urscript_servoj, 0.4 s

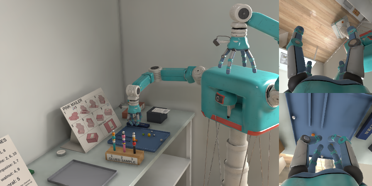R joints 51 77 -53 98 -93 84 35, 447 -432 923, -1 0 -100, -100 7 1, 25, tips 0 -21 123, 17 0 123, 0 18 123, -17 0 123. L joints 150 61 -115 64 -42 115 -45, 402 290 1399, 1 0 -100, 25 -97 1, 126, tips 0 73 123, 73 0 123, 0 -73 123, -73 0 123. Torso joints 462. Base. Camera 1399 1104 1713, -52 -80 -31, -83 55 -4
servoj([0.8931, 1.3504, -0.9320, 1.7112, -1.6289, 1.4724, 0.6159]) # right
rq_move(203) # right
set_thumb([0.000, -0.021, 0.123]) # right
set_index([0.017, 0.000, 0.123]) # right
set_middle([0.000, 0.018, 0.123]) # right
set_ring([-0.017, 0.000, 0.123]) # right
servoj([2.6148, 1.0621, -2.0046, 1.1248, -0.7303, 2.0150, -0.7933]) # left
rq_move(0) # left
set_thumb([0.000, 0.073, 0.123]) # left
set_index([0.073, 0.000, 0.123]) # left
set_middle([0.000, -0.073, 0.123]) # left
set_ring([-0.073, 0.000, 0.123]) # left
set_torso([0.462])
set_base([0.000, 0.000, 0.0000])

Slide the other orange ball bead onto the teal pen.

servoj([0.9285, 1.1571, -0.9936, 1.6174, -1.7390, 1.4563, 0.6626]) # right
rq_move(210) # right
set_thumb([0.000, -0.019, 0.123]) # right
set_index([0.016, 0.000, 0.123]) # right
set_middle([0.000, 0.017, 0.123]) # right
set_ring([-0.016, 0.000, 0.123]) # right
servoj([2.6154, 1.0620, -2.0045, 1.1256, -0.7298, 2.0153, -0.7922]) # left
set_base([0.000, 0.000, -0.0005])
